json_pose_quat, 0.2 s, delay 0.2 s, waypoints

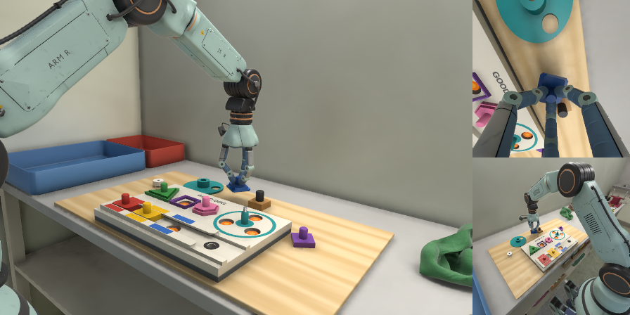R 560 -26 857, 0 1 -100, 69 -72 0, 12, tips 0 -14 146, 12 7 147, -12 7 146. Base. Camera -139 -562 1130, 76 60 -24, 62 -78 3
{"arm": {"position": [0.560, -0.026, 0.857], "rotation": [0.003, -0.927, -0.374, -0.003], "gripper": 0.012, "thumb": [0.000, -0.014, 0.146], "index": [0.012, 0.007, 0.147], "middle": [-0.012, 0.007, 0.146]}, "base": [0.000, 0.000, 0.000]}

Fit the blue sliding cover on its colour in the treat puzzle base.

{"arm": {"position": [0.530, -0.046, 0.885], "rotation": [0.003, -0.914, -0.406, -0.001], "gripper": 0.000, "thumb": [0.000, -0.003, 0.140], "index": [-0.004, -0.002, 0.137], "middle": [0.003, -0.002, 0.137]}}
